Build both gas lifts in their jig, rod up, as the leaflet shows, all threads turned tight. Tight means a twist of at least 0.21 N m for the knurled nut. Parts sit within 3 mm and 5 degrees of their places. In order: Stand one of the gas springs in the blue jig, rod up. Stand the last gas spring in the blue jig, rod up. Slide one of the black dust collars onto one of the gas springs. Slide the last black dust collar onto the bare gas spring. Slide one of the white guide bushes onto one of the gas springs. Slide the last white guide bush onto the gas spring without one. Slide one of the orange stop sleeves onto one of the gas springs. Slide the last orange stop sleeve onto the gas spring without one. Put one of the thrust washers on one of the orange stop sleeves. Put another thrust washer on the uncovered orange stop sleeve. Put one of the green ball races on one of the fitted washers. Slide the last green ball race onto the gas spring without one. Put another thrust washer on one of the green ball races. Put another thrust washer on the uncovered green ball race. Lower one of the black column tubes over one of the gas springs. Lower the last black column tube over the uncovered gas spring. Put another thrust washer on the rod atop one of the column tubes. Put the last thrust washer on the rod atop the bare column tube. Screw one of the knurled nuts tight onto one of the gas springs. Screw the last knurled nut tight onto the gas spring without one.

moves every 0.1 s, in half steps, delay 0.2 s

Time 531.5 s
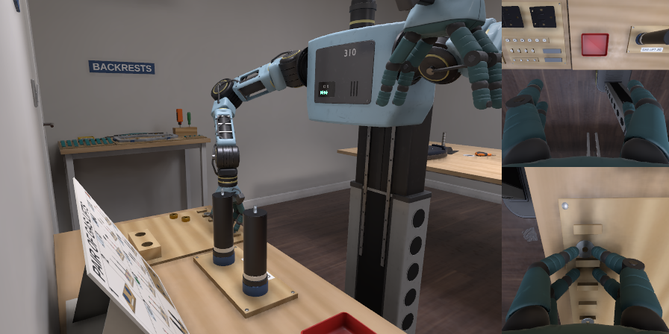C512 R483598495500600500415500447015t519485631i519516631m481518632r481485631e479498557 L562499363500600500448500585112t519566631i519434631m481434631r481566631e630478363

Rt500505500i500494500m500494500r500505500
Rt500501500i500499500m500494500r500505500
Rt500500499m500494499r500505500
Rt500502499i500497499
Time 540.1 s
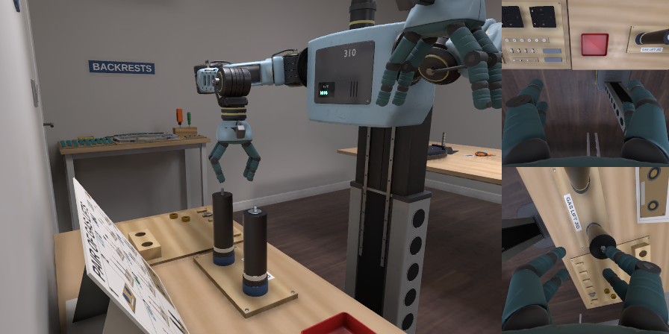C512 R490546451500600499402500478053t518466631i519535631m481534631r481466631e468485522 L562499362500600500448500585112t519566631i519434631m481434631r481566631e630478363

R464566625503534499500
R465568623500534500500
R463568622500534500500
R464568620500534500500
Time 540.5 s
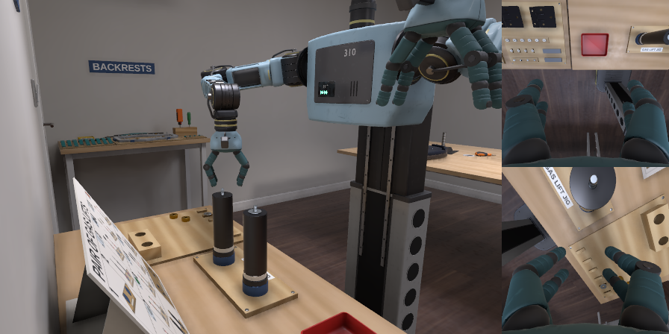C512 R484554468500600500400500495053t518466631i519535631m481534631r481466631e471487543 L562499363500600500448500585112t519566631i519434631m481434631r481566631e631478363

R464568620502534501500
R464568620502534501500
R464568620502534501500
R464568620502534501500
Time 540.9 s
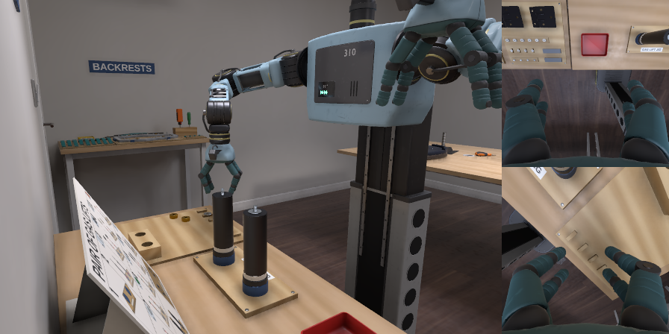C512 R478566490500600499401501516053t518466631i519535631m481534631r481466631e479488561 L562499363500600500448500585112t519566631i519434631m481434631r481566631e630478363

R462568619502534501500
R462568619502534501500
R463568618500534500500
R464566616500534500500
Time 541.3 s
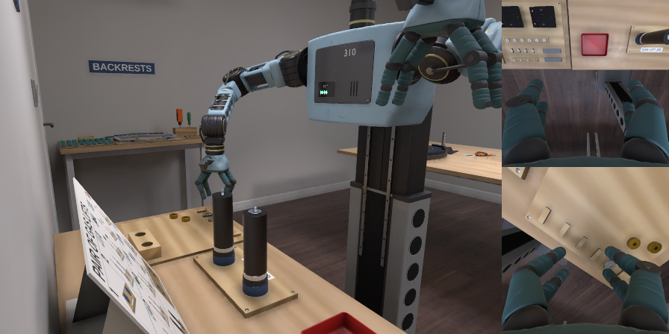C512 R471577508500600500406500535053t518466631i519535631m481534631r481466631e488487573 L562499363500600500448500585112t519566631i519434631m481434631r481566631e630478363

R470564603500530500500
R476562581502522501500
R483550553501514503500
R491530527
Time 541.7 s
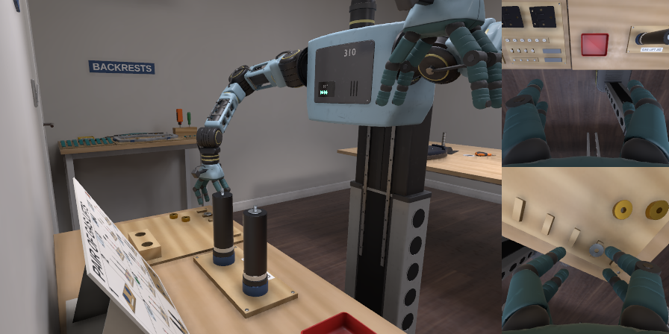C512 R466588526501600500414501551053t518466631i519535631m481534631r481466631e494485578 L562499363500600500448500585112t519566631i519434631m481434631r481566631e630478363

hold
hold
hold
hold
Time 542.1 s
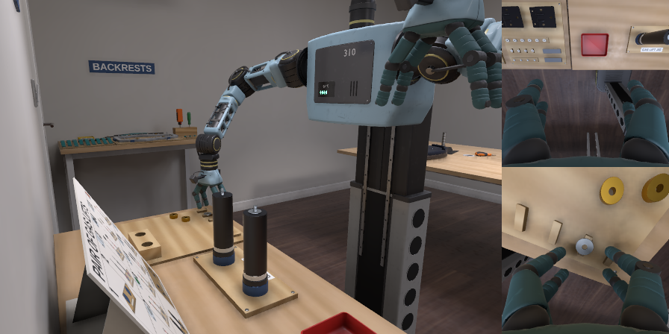C512 R464593531500600500416500555053t518466631i519535631m481534631r481466631e494486578 L562499363500600500448500585112t519566631i519434631m481434631r481566631e630478363

hold
hold
R504498498
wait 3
R500500500
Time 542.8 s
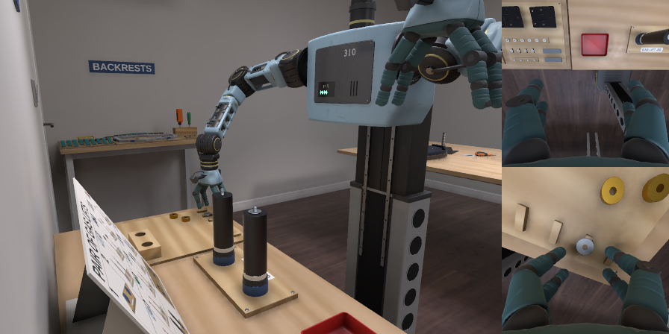C512 R464593531500600500416500554053t518466631i519535631m481534631r481466631e494486578 L562499363500600500448500585112t519566631i519434631m481434631r481566631e630478363

hold
hold
R501508503t500505500i500495500m500495500r500505500
R502516504
R502520504t500505500i500495500m500495500r500505500
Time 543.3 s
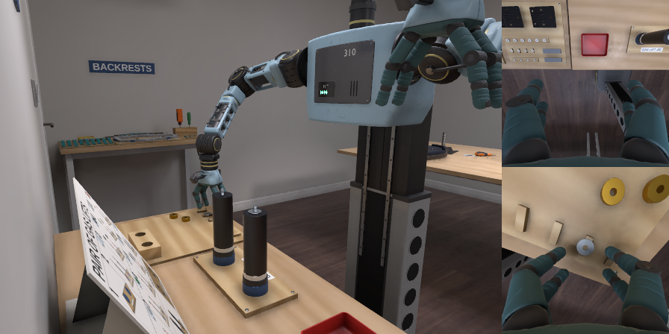C512 R464593530500600500416500555053t518466631i519535631m481534631r481466631e494486578 L562499363500600500448500585112t519566631i519434631m481434631r481566631e630478363

R503518502t500505500i500495500m500495500r500505500
Rt500505500i500495500m500495500r500505500
Rt500505500i500495500m500495500r500505500
Rt500506500i500495500m500495500r500505500
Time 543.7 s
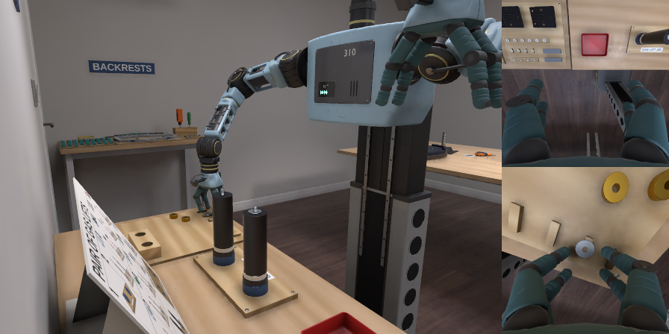C512 R464596531500600500416500555042t518472631i519529631m481529631r481472631e493487577 L562499363500600500448500585112t519566631i519434631m481434631r481566631e630478363

Rt500506500i500495500m500495500r500505500
Rt500506500i500495500m500495500r500505500
Rt500506500i500495500m500495500r500505500
Rt500506500i500495500m500495500r500505500
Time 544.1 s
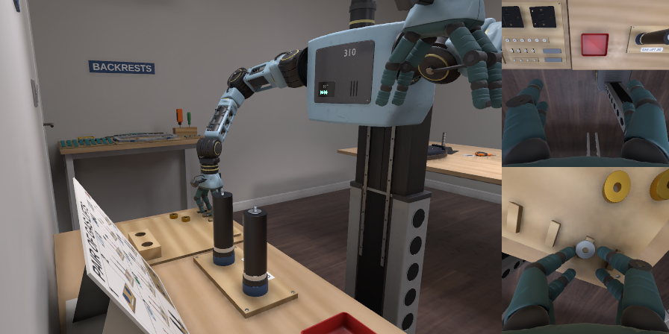C512 R464597531500600500416500555029t518479631i519524631m481523631r481477631e493487577 L562499363500600500448500585112t519566631i519434631m481434631r481566631e630478363

Rt500506500i500495500m500495500r500505500
Rt500501500i500501500m500495500r500505500
Ri500501500m500495500r500505500
Rm500495500r500505500
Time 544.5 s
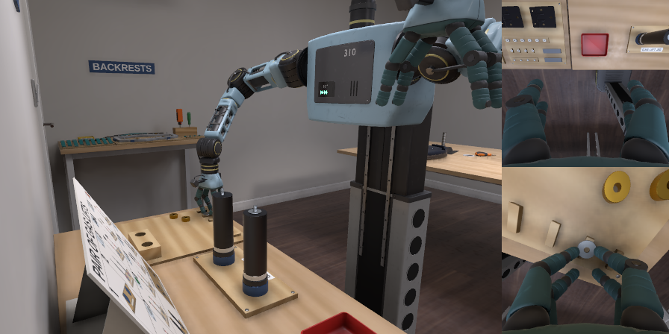C512 R464597531500600500416500555019t518485632i519520631m481517631r481484631e493487577 L562499363500600500448500585112t519566631i519434631m481434631r481566631e630478363

Rm500495500r500505500
Rm500495500r500505500
Rm500495500r500505500
Rm500495500r500505500
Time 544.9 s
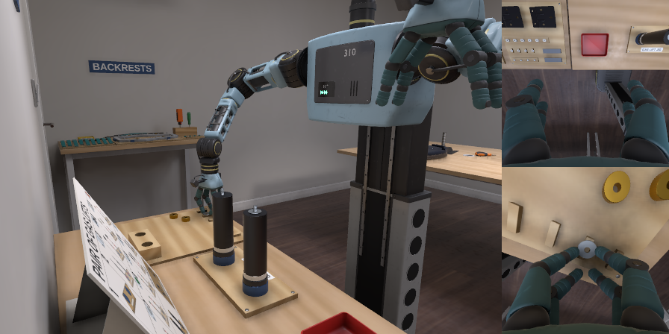C512 R464597531500600500416500555020t518484632i519521631m481511631r481489631e493487577 L562499363500600500448500585112t519566631i519434631m481434631r481566631e630478363

Rm500495500r500505500
Rt500504498i500494498m500497498r500503498
Rt500507497i500490497m500493496r500507496
hold
Ri500492498m500493497r500507497
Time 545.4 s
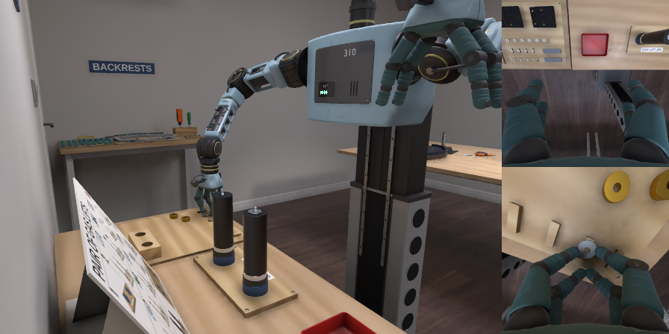C512 R464597531500600500416500555019t518485631i519520631m481507631r481494631e493487577 L562499363500600500448500585112t519566631i519434631m481434631r481566631e630478363

R502494501t500503499i500494498m500492496r500508496
R502488501t500504499i500493498m500491496r500509496
R500480500t500505499i500492497m500490495r500510495
R502478501t500506498i500490496m500489494r500511494
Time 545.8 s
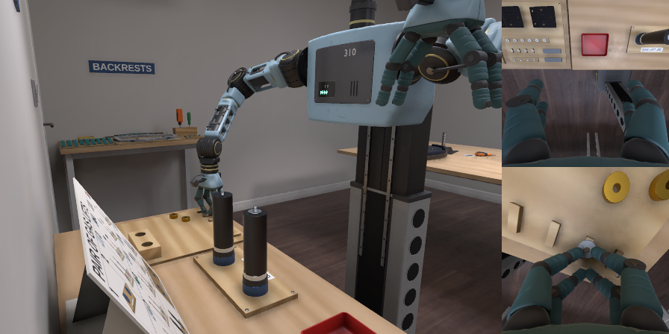C512 R464597531500600500416500555009t518489629i519515630m481506630r481494630e493487577 L562499363500600500448500585112t519566631i519434631m481434631r481566631e630478363

R502482501i500489496m500487494r500513494
Rt500508497i500488495m500486493r500514493
hold
hold
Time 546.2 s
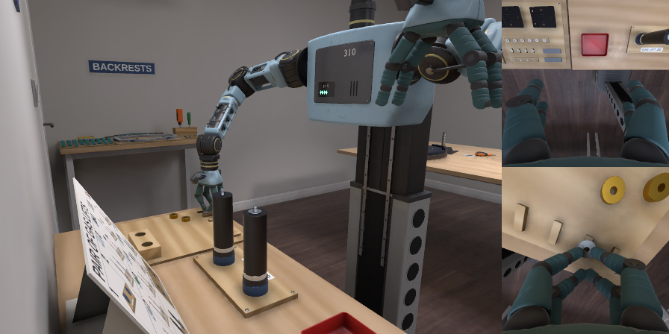C512 R464594531500600500416500554009t518490630i519515630m481506630r481495630e494486578 L562499363500600500448500585112t519566631i519434631m481434631r481566631e630478363

hold
R508486479
R516472454
R527454423
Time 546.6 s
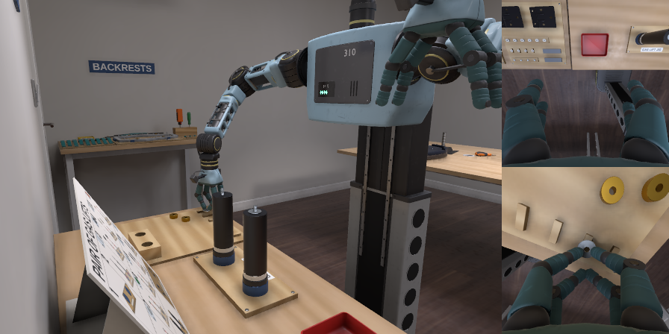C512 R464593531500600500416500555009t518490630i519515630m481506630r481495630e494486578 L562499363500600500448500585112t519566631i519434631m481434631r481566631e630478363

R535442402
R537434390e465506468
R540430382
R540428382
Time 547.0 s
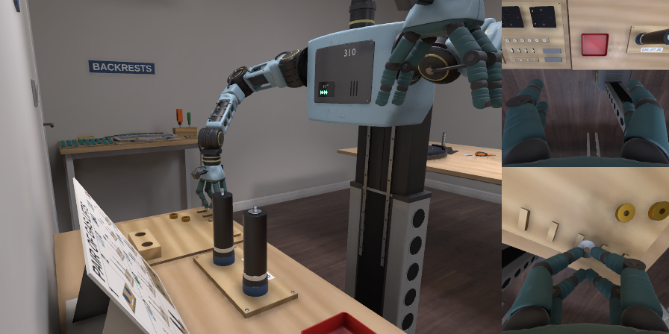C512 R468586519500600500416500555009t518490630i519515630m481506630r481495630e492486577 L562499363500600500448500585112t519566631i519434631m481434631r481566631e630478363

R540428382
R541428383
R541428383
R541428383
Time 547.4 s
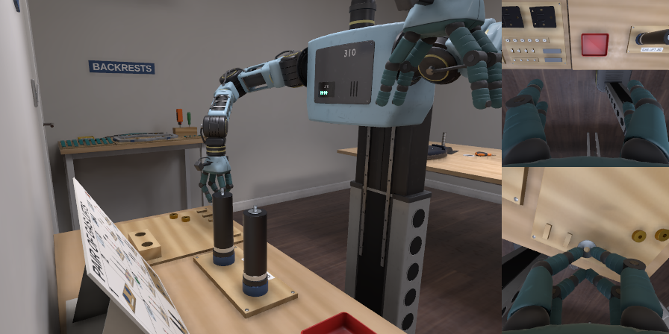C512 R473576502500600500416500555009t518490630i519515630m481506630r481495630e485488570 L562499363500600500448500585112t519566631i519434631m481434631r481566631e630478363

R540428382e446502403
R541428380e448498391
R541430380e454494385
R542430381e462492380
